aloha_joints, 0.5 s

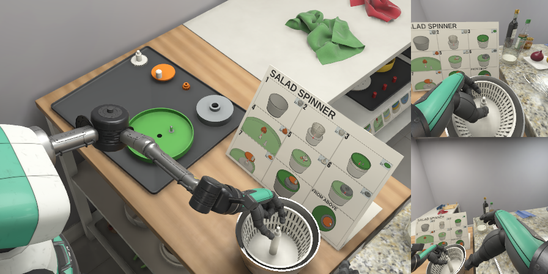R joints 21 62 26 119 -94 65 -136, 481 -305 1242, 38 69 -62, 92 -20 34, 96, tips 15 -12 123, 21 106 124, 4 106 125, -13 107 122, -28 104 102. L joints 78 20 -77 98 28 -76 116, 577 -77 1004, 29 -52 -81, -89 -45 -3, 21, tips 16 -21 125, 15 -71 126, 7 -43 69, -10 -41 62, -22 -40 56. Torso joints 270. Base. Camera 149 -546 2035, 30 58 -76, 90 -44 1
[1.356, 0.353, -1.345, 1.714, 0.484, -1.323, 2.023, 0.22, 0.016, -0.021, 0.125, 0.015, -0.071, 0.126, 0.007, -0.043, 0.069, -0.010, -0.041, 0.062, -0.022, -0.040, 0.056, 0.363, 1.075, 0.447, 2.075, -1.643, 1.141, -2.376, 1.00, 0.015, -0.012, 0.123, 0.021, 0.106, 0.124, 0.004, 0.106, 0.125, -0.013, 0.107, 0.122, -0.028, 0.104, 0.102, 0.270, 0.000, 0.000, 0.000]

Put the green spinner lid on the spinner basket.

[1.405, 0.382, -1.317, 1.760, 0.548, -1.368, 2.003, 0.22, 0.015, -0.021, 0.125, 0.015, -0.071, 0.126, 0.006, -0.043, 0.074, -0.010, -0.040, 0.066, -0.021, -0.039, 0.059, 0.363, 1.075, 0.448, 2.075, -1.643, 1.141, -2.375, 1.00, 0.015, -0.012, 0.123, 0.021, 0.106, 0.124, 0.004, 0.106, 0.125, -0.013, 0.107, 0.122, -0.028, 0.104, 0.102, 0.270, 0.000, 0.000, 0.000]
